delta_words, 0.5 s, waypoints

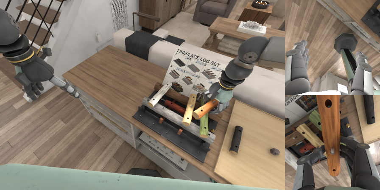R 337 520 328, 1 100 -1, 54 -1 -84, 32, tips 0 -25 144, 23 25 146, 0 25 147, -23 24 147. L -315 351 274, 0 100 0, 100 0 -8, 126, tips 0 76 145, 23 -74 147, 0 -74 147, -23 -74 147. Base. Camera 733, 0 80 60, 100 0 0

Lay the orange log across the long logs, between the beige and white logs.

R left 143 down 9 away 80 ccw 4 close 15t500530487i500483495m500482494r500482495 L left 1 tipaway 0 B500500500
